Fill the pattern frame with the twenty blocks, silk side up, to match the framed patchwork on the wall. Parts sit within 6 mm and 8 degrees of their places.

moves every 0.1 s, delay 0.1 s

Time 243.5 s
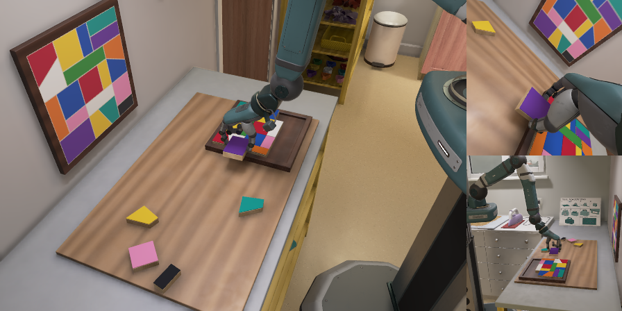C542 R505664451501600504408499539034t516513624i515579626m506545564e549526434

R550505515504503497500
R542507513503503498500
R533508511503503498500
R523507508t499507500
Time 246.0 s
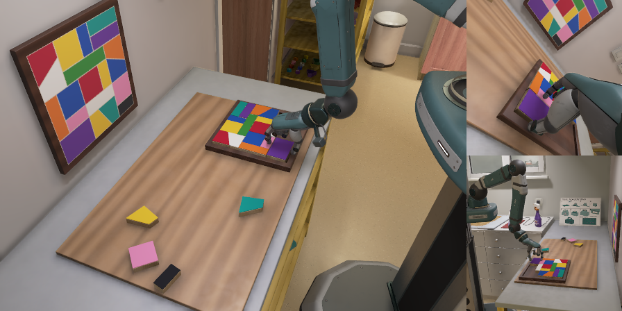C542 R533673458496598517411488544041t515508625i515584626m506545565e551537448

hold
Rm500500503
Rm500500502
hold
hold
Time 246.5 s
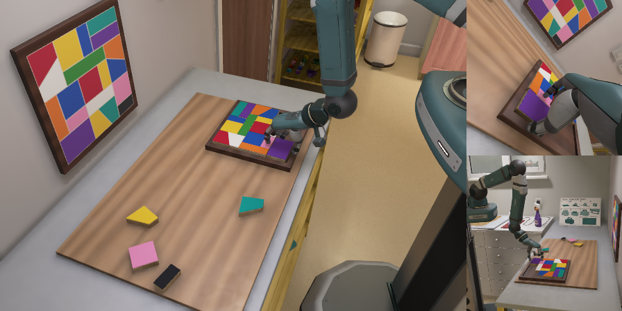C542 R533673458496598517411488544043t515507625i515587626m506544573e551537448

R500493499
R497487498
R485487490497499502500
R470490480494498504500i500501500
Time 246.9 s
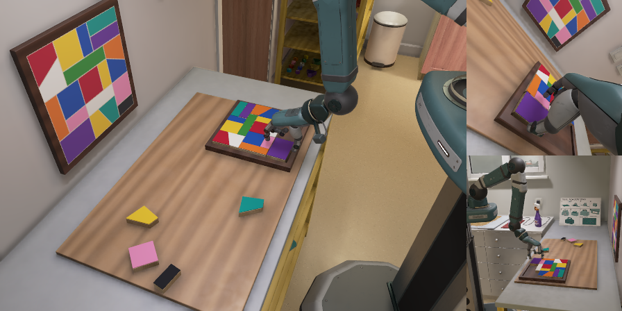C542 R532669458495598517411488544043t515507625i515587626m506544574e552534447

R458494472492498506500t500504500i500497500m500500499
R451496468490499507500t500499500i500501500m500500501
R449498465489499506500t500503500i500497500m500500499
R448499464489500506500t500499500i500501500m500500501
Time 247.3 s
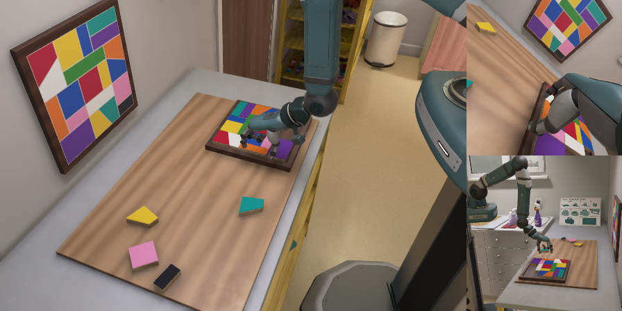C542 R513667445487599504411486544041t515508625i515586626m506544574e547531436

R447500464488501506500
R447501464488501505500
R448502464488502505500
R448503465488503505500
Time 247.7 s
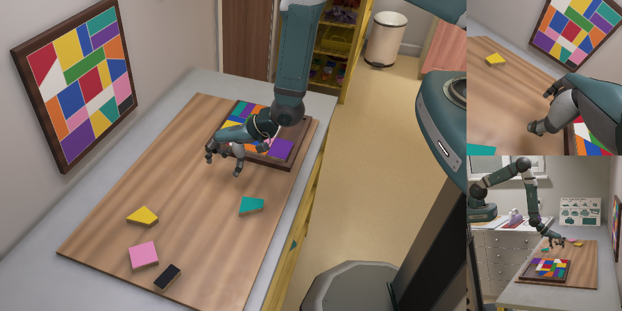C542 R490667429479597487413488548042t515508625i515586626m506544574e541533423

R448505465488503504500
R448506465488504503500
R449506466488504503500
R451507468488504503500
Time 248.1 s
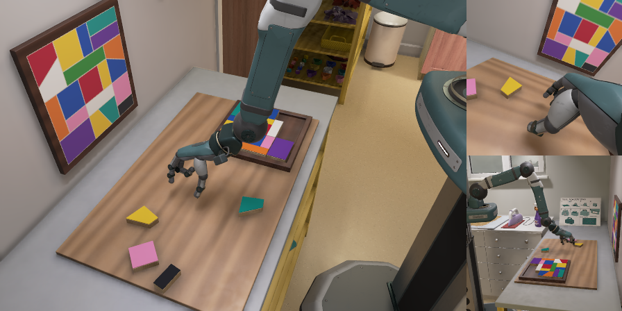C542 R467669413474592470416493554042t515508625i515586626m506544574e536540413

R458508472490504503500
R466507478492504502500
R477506485494503501500
R486505491496502501500
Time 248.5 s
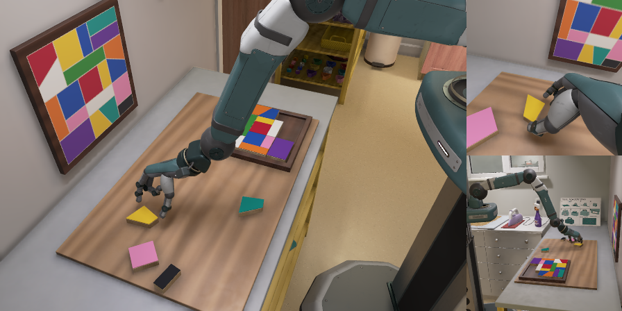C542 R450672401469586459419499559042t515508625i515586626m506544574e532550406

R494503497
hold
hold
hold
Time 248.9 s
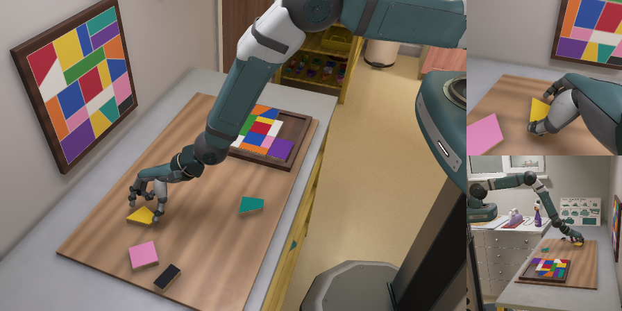C542 R447673399468585458420500560042t515508625i515586626m506544574e531553405

R500504499
R500508499
R500510499
R499508500
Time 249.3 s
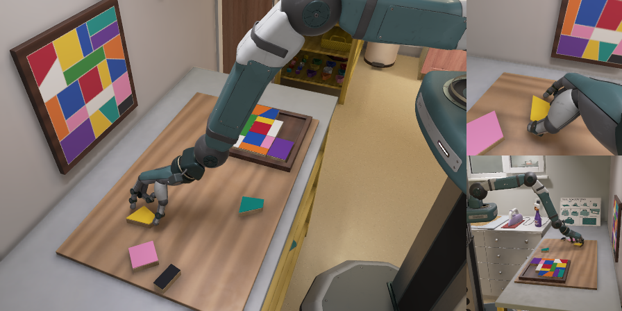C542 R447675399468585458420500560042t515508625i515586626m506544574e531555405

R500505500
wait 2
Rt500504500i500497500
hold
Ri500497500
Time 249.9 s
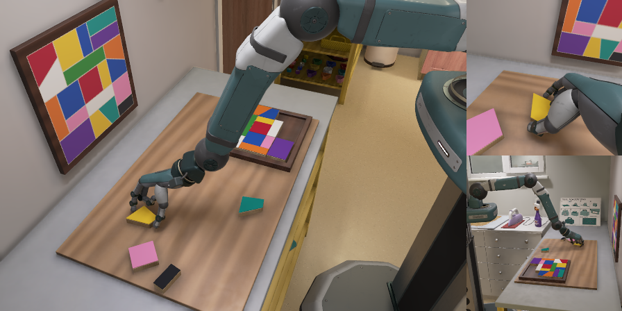C542 R447677399468585458420500560041t515508625i515586626m506544574e530557405

Rt500503500i500496500
Rt500503500
Rt500503500i500496500
Rt500499500i500500499
Rt500502500i500496500m500500499
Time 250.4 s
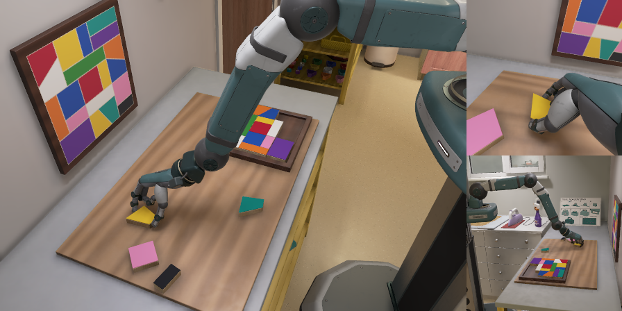C542 R447677399468585458420500560035t515513625i515581626m506544574e530557405

Rt501506499i501494499m500500497
hold
Rt501507499i501493499m500500497
Rm500500497
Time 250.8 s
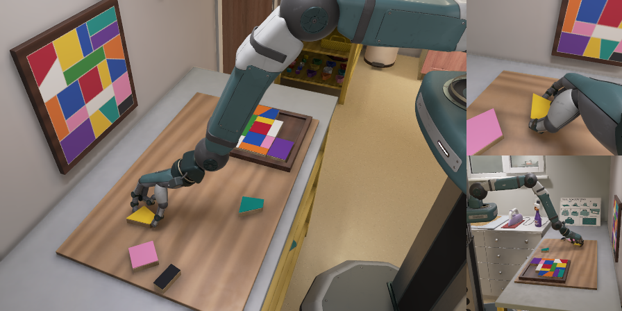C542 R447677399468585458420500560033t515513624i515580625m506544572e530557405

Rt500507500i500493500m500500497
Rm500500497
R499500500502498499500
R499500500504496498500m500500497
R499499499506494496500
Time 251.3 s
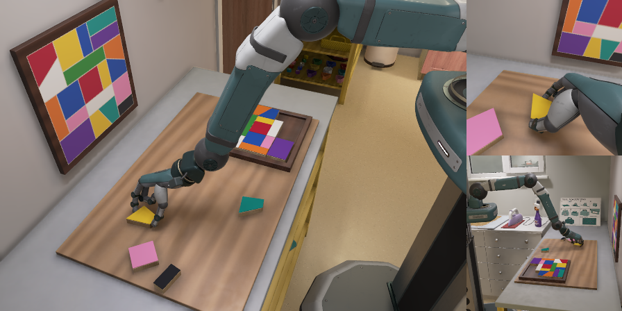C542 R447677399469586458419500559033t515514624i515580625m506544568e530557405

R499499499508491494500
R498499499510489493500m500501498
R498499499511487494500
R499500498511486495500
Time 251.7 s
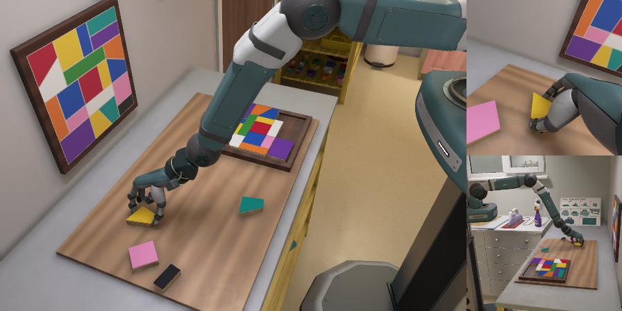C542 R447677399481592466413500549033t515514625i515580625m506544566e531556405

R499499498511486495500
R499499498511486496500
R498500498511486497500
R499500498510486497500
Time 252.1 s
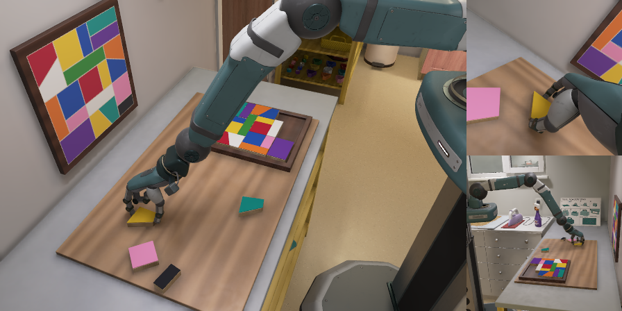C542 R447677399493598479404500529033t515514625i515580625m506545565e531555404

R499500498510486498500
R500500498510485499500
R500500497510485499500
R500500498510485500500
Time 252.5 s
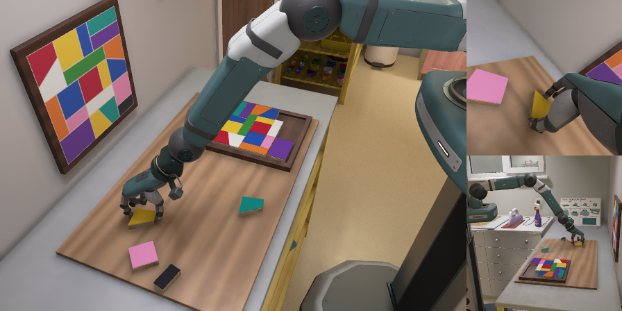C542 R446677399499600495400500508033t515514625i515580625m506545565e531556403

R500500498510485500500
R500500498510485501500
R500500498510485502500
R501500498510486502500
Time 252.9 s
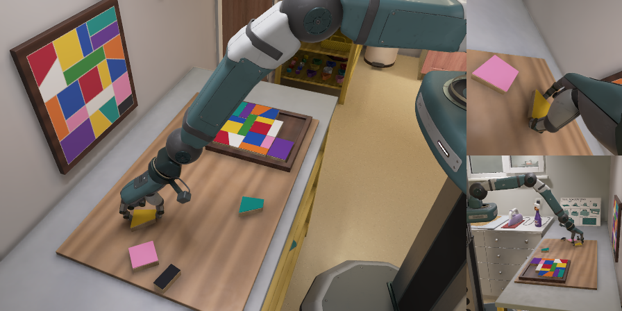C542 R446677398498599511401500485033t515514625i515580625m506545565e531556401

R502500498510486502500
R502501498511486503500
R501501498511486504500
R501501498511487505500
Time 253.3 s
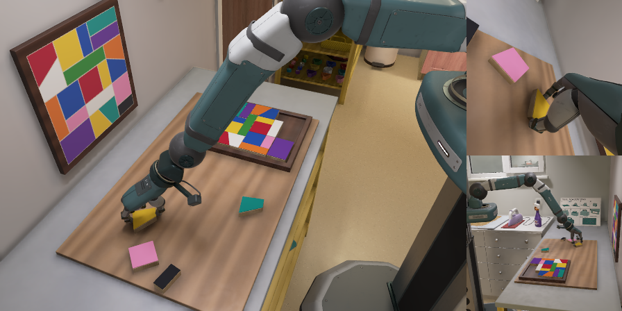C542 R447677398490596525407500464033t515514625i515580625m506545565e531555400

R502501499511487506500
R502501499510488506500
R502500499509489506500
R502501499507492505500
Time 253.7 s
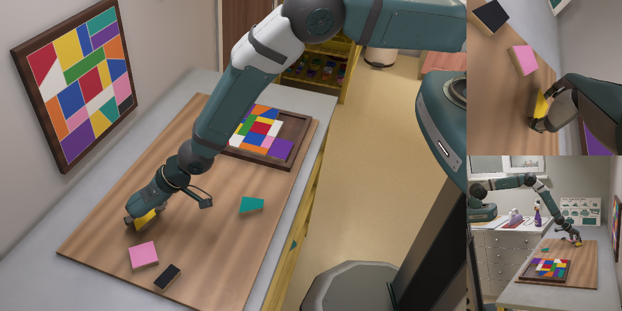C542 R447677398476590537416500446033t515514625i515580625m506545564e531555399

R501500499505495503500
R502495501501499501500
R503489503498502499500
R507488508494508495500
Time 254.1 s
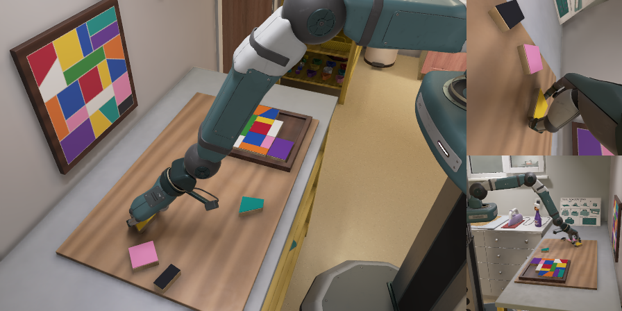C542 R447677398469586541420500440033t515514625i515580625m506545564e531555398

R513491513489514492500
R516492518486519490500
R519492521485522489500
R521492522485524489500
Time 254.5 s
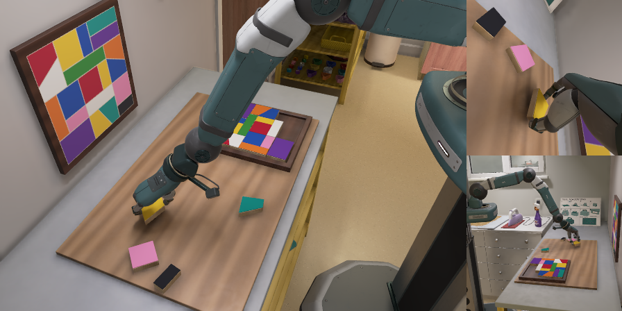C542 R453672403485593533410501456033t515514625i515580625m506545564e532548402

R521492523485525489500
R520493523486525489500
R520494523487526490500
R521495523488526490500
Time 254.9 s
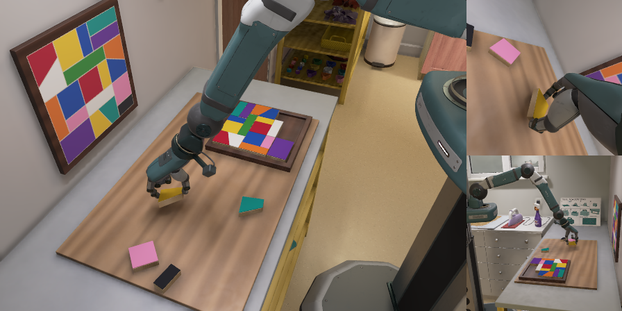C542 R463669411510599512401511491033t515514625i515580625m506545564e535541408

R521495522489526490500
R521495522489527490500
R522496523490528490500
R522496523491528491500
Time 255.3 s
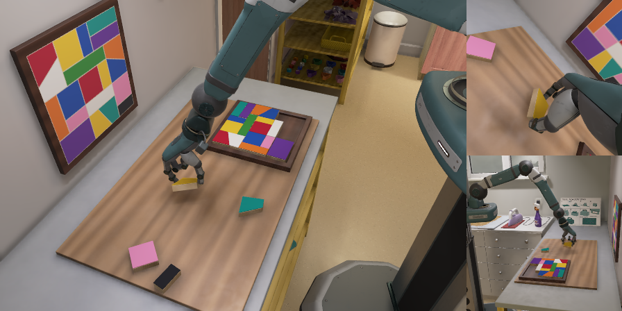C542 R472667420524596487408527527033t515514625i515580625m506545564e537537415

R523496522491528491500
R523496522492528491500t499507499
R523496522493528491500
R523497521493528490500
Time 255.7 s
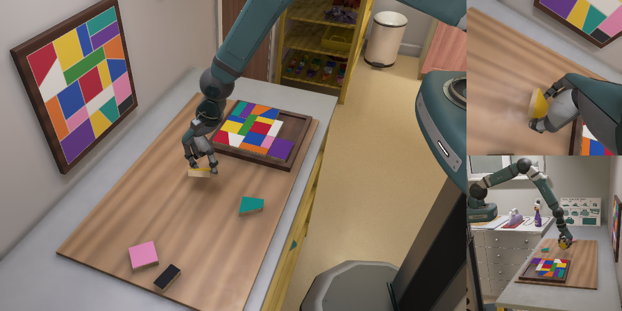C542 R482665428526589463431544558033t515514625i515580625m506545564e540534421

R523497520494528490500
R523497520495528490500
R524497520495529490500
R524497520496529490500
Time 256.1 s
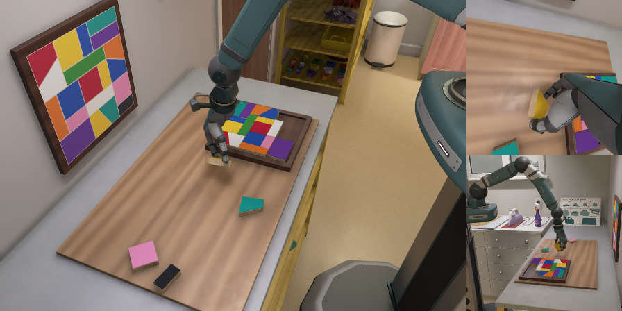C542 R492664437518582445468558575033t514514624i515580626m506545564e543532428

R524497519497528490500
R524497518497528490500
R524498517498528489500
R523499517498528488500
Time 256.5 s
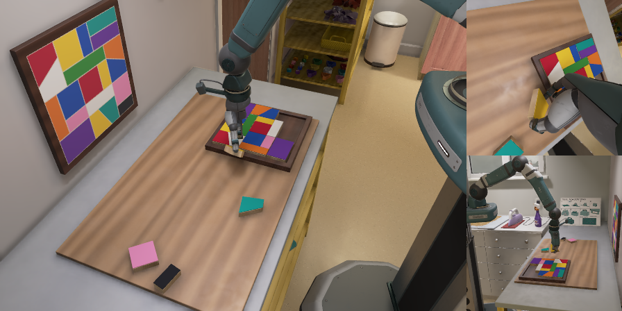C542 R502662445504577436512563577033t514514624i515580626m506545564e546530435

R523500516499528488500
R523501516499528488500
R523501516500528487500
R523501516500528487500t502506499
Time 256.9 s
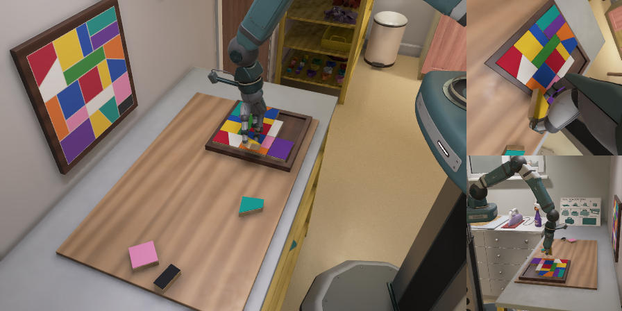C542 R512662453489576436553558561033t514514624i515580626m506545564e549531441

R522502515501527486500
R522503515501527486500
R522503515502527485500
R522504515502526484500
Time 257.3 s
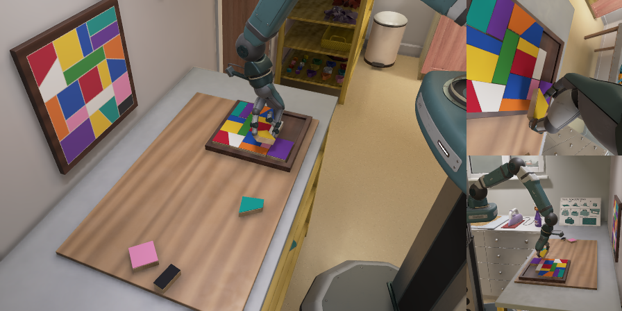C542 R522663461480581444584543532033t515514624i515580626m506545564e552534448

R521505515502525484500
R521506515503525484500
R520506515503524483500t500507500
R517506513502520485500
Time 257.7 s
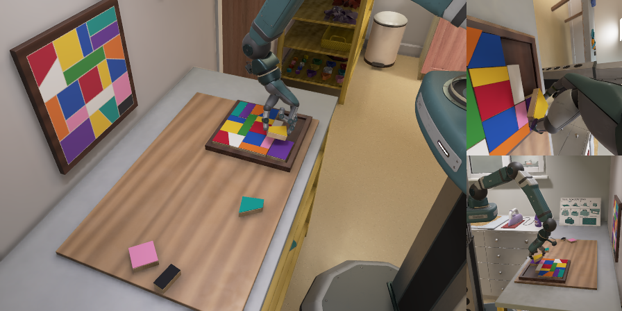C542 R532665469480587456598520497033t516514624i515580626m506545564e554540455

R514506511502516488500
R510505507502511491500
R506504504501507494500
R502502502501503497500
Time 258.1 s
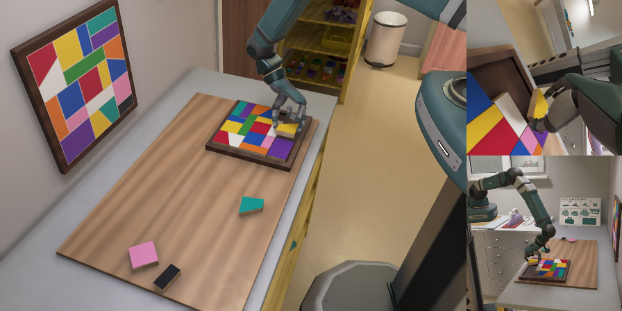C542 R539668474487592463596502472033t515514624i515580626m506545564e556547460

hold
hold
R500503499499499501500
R499506499499498502500
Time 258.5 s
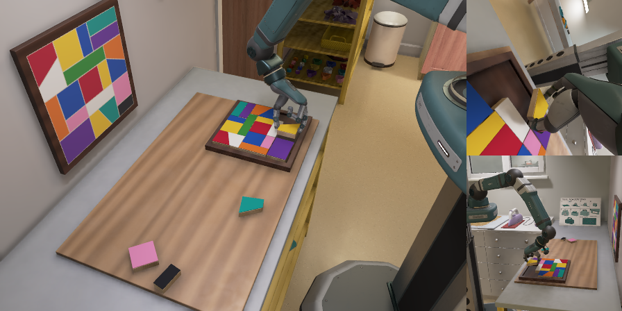C542 R540669475488592464595500469033t515514624i515580626m506545564e556549461

R500507499503499504500
R501506498506500506500
R502504497506500506500
R501503498505500504500
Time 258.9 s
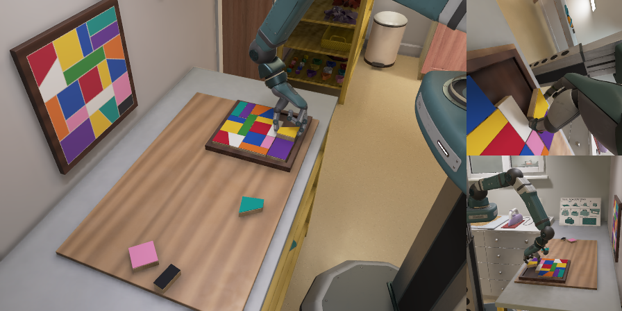C542 R539671474484593467595506471033t515514624i515580626m506545564e556547460

R499503499503500502500
R499502499t499505500i501495500
R499501499t500502500i500498500
Rt500499500i500501500
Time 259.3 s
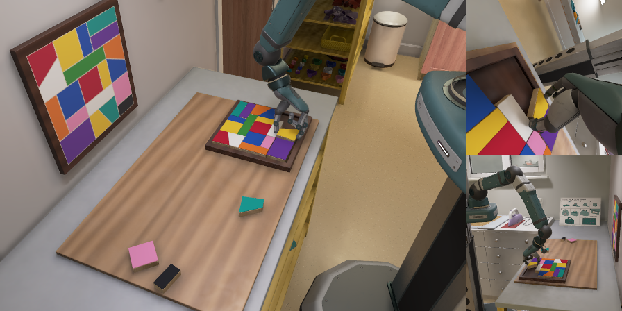C542 R539673474480594471595512471033t515514624i515580626m506545564e556545459

Rt501497500i500503500
Rt500495500i500505500
Rt500494500i500506500m500499504
Rt500496500i500504500m500500506
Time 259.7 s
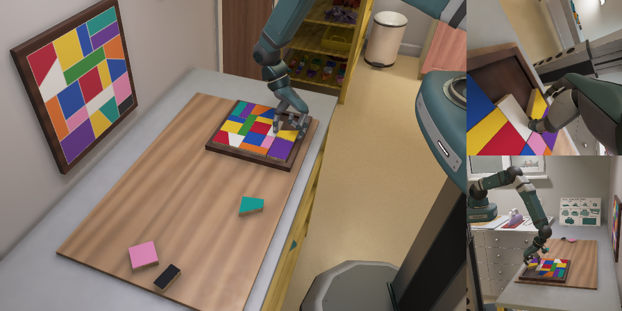C542 R539673474480594471595512471038t516511624i515583626m506545564e556545459

Rt500498500m500500506
Rm500500506
Rm500499504
hold
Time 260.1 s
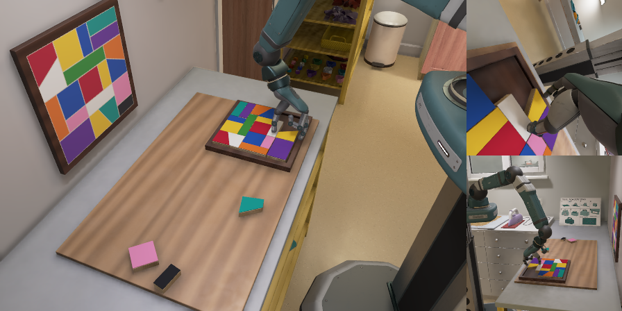C542 R539673474480594471595512471043t515507624i515587626m506544571e556545459

hold
R500493499m500500501
R500486498500498502500
R498485493500492507500
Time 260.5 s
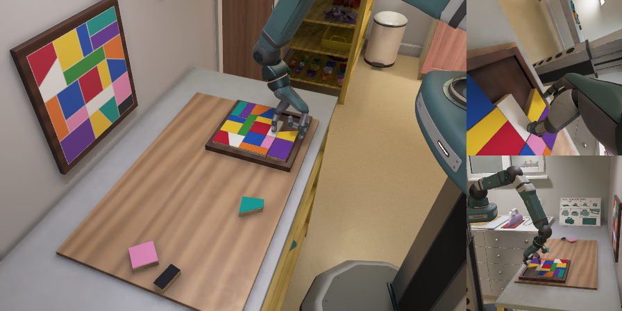C542 R539672473480594471595512471043t515507624i515587626m506543574e556544459

R495488487499484511500
R492490482499478515500t500504500i500496500m500500499
R492491479500475516500t500499500i500501500m501500500
R492492479501474517500t500504500i500497500m500500499
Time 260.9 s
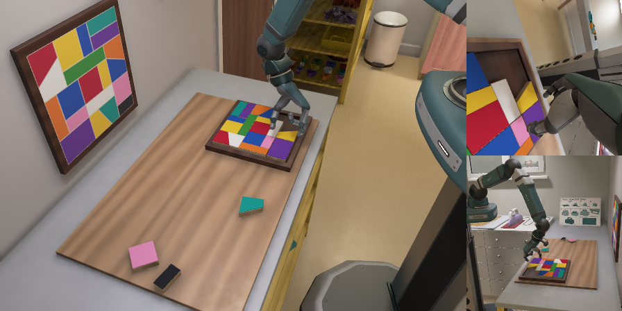C542 R537666468472590465596527492042t515507624i515586626m506543574e557534454

R491493480501473516500t500499500i500501500m500500501
R490494480501472515500
R490494480502472514500
R491495480502471514500
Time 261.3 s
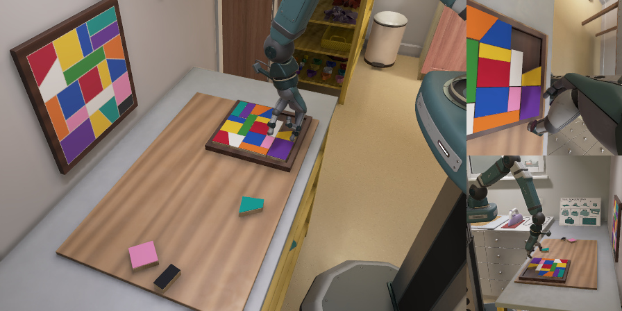C542 R532663458468583454582549530040t515509624i515585626m506543574e557525447

R491497480503471513500
R490498481504471512500
R490498481504471512500
R490499480505471511500
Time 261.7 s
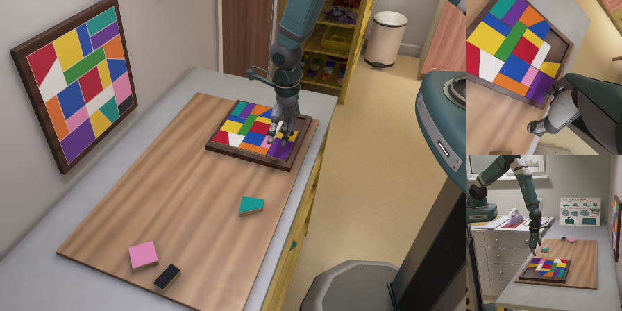C542 R528661449475579444550560563041t515508624i515585626m506543575e557520440

R490501480506471511500
R489503480506471510500
R489504479507471509500
R489505478508471509500
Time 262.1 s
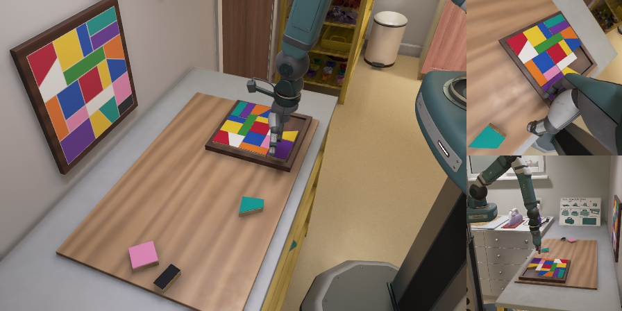C542 R524662440488581443507558581041t515508624i515585626m506543575e555518434

R489505478508471509500
R489506478509471509500
R489506477510471509500
R490506476510472509500
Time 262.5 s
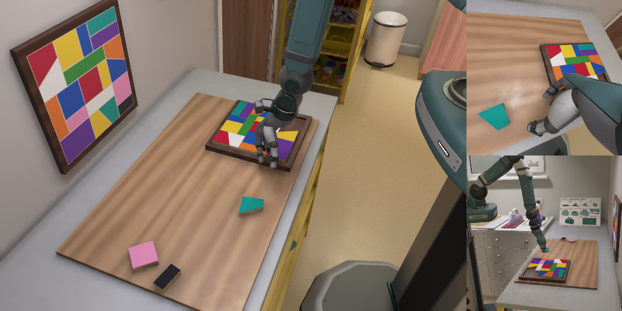C542 R520664431501587451462546580041t515508624i515585626m506543575e551520428

R490506476510472509500
R491507476511472509500
R491507476512472509500
R490507476512473509500
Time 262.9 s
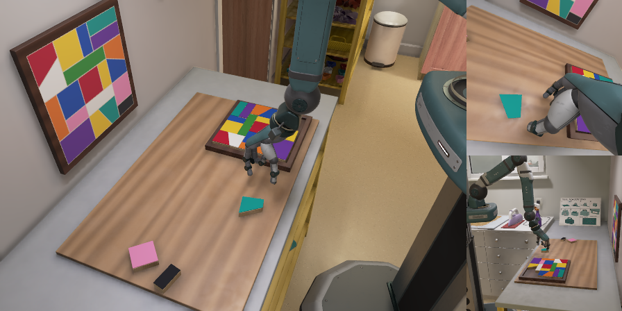C542 R516667422507594467426527562041t515508624i515585626m506543575e546523421

R491508476512474509500
R493508479511477508500
R495507483509482506500
R497506487507487505500
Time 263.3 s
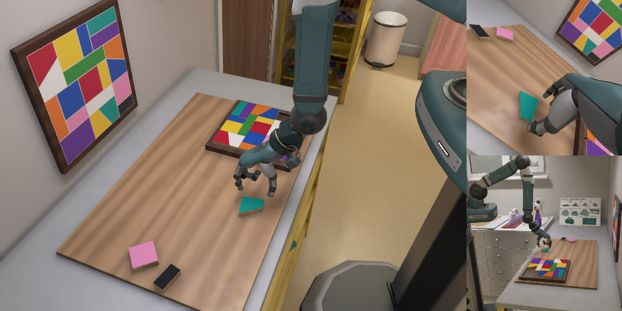C542 R513671413503599487405507531041t515508624i515585626m506543575e541529414

R498505491504492504500
hold
R499501498500499500500
hold
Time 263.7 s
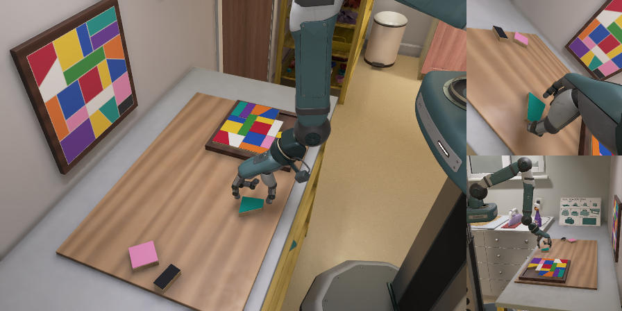C542 R512673409499600495402500518041t515508624i515585626m506543575e538532411

hold
R500504500
R499508500
R499509500
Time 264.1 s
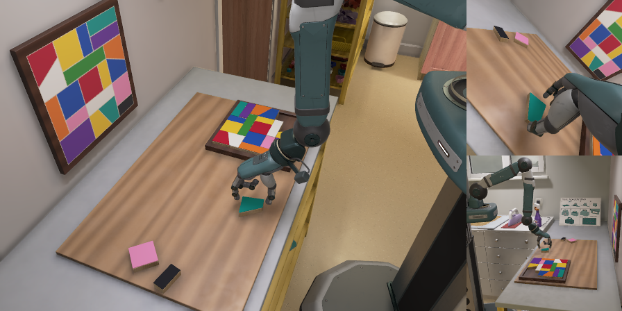C542 R511674409499600495402500518041t515508624i515585626m506543575e538533411

R500508500
R500505500
hold
R500500500
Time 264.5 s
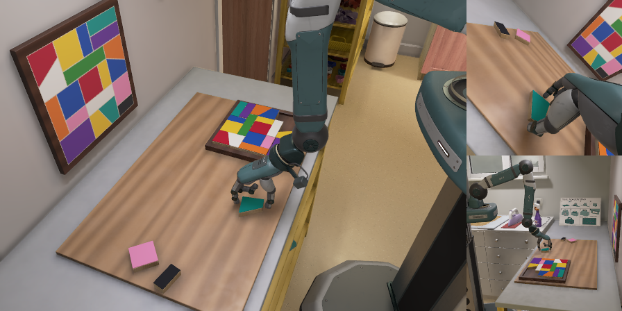C542 R511677409499600495402500518041t515508624i515585626m506543575e537536411

Rt500504500i500496500
hold
Rt500504500
Rt500504500i500496500
Ri500496500
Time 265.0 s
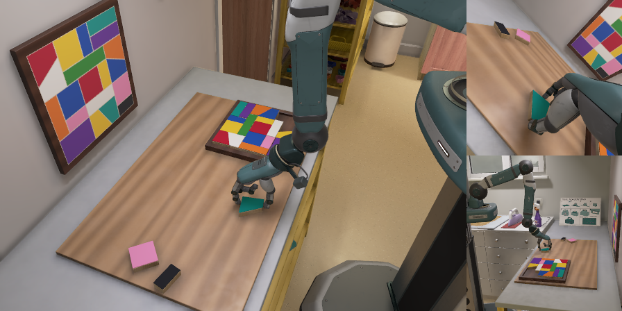C542 R511677409499600495402500518035t515512624i515581626m506543575e537536411

Rt500503500i500495500
Rt500501500i500498500m500500499
Rt500506499i500494499m500500497
hold
Rt501508499i501493499m500500497
Rt500508500m500500497
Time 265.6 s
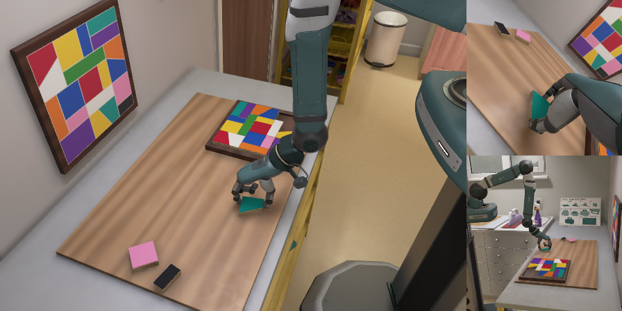C542 R511677409499600495402500518033t515513624i515579625m506543572e537536411

Rm500500497
Rm500500497
hold
R500500500502498500500m500500497
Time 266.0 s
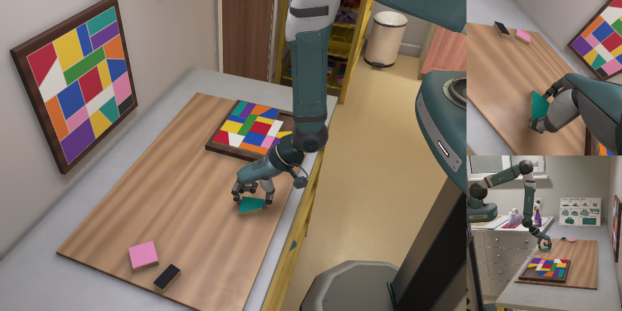C542 R511677409499600495402500518033t515513625i515579625m506544569e537536411

R500500499504495500500
R500500498506491499500
R500501498508488499500t501507499m500501498
R500501498510486500500
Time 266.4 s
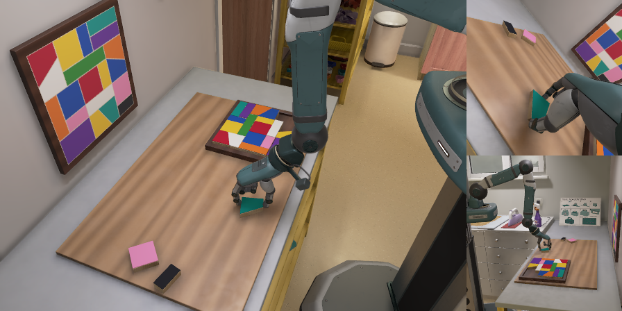C542 R511677409500600501400500508033t515514625i515579625m506544566e537536410

R500500498511484500500
R501500498511484500500
R501501498511485501500
R501501498511485502500
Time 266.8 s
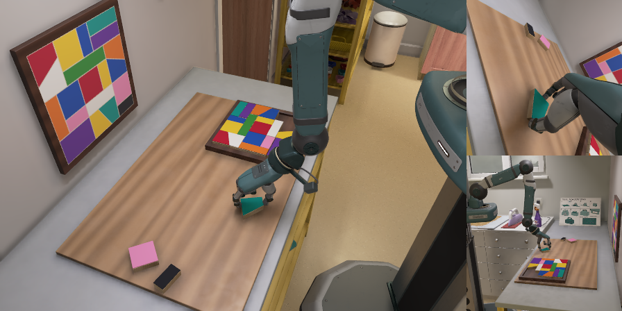C542 R511677409498598518401500484033t516514624i515579625m506545565e536536408

R501501498511485503500
R501501498511485504500
R502501498511486504500
R502501498511487505500
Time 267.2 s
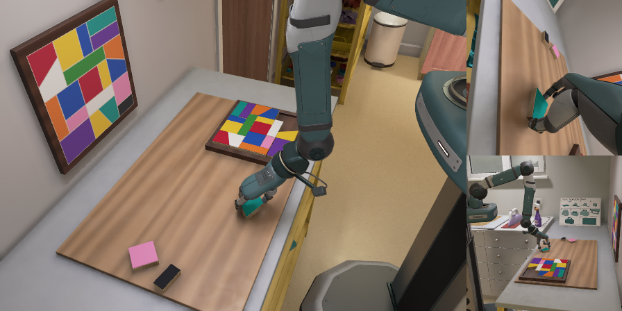C542 R511677409487594532407500462033t516514624i515579625m506545565e535538406

R502501498510488505500
R501501499508491504500
R501500499505494503500
R501494500
